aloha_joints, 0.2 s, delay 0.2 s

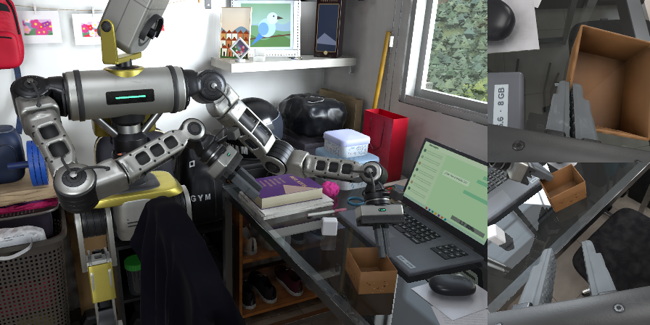R joints 58 -9 -84 104 -158 75 52, 325 248 221, 44 63 -64, 81 -58 0, 30. L joints 13 40 22 65 -120 72 -55, 477 539 60, 58 -20 -79, -32 -95 0, 2. Torso joints 477. Camera 1224 -166 650, -87 37 -34, 39 92 0
[0.223, 0.695, 0.388, 1.138, -2.089, 1.252, -0.957, 0.02, 1.021, -0.166, -1.471, 1.811, -2.756, 1.308, 0.914, 0.27, 0.477]

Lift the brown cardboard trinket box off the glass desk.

[0.196, 0.696, 0.429, 1.235, -2.102, 1.316, -0.908, 0.00, 1.020, -0.166, -1.471, 1.811, -2.757, 1.308, 0.915, 0.27, 0.477]
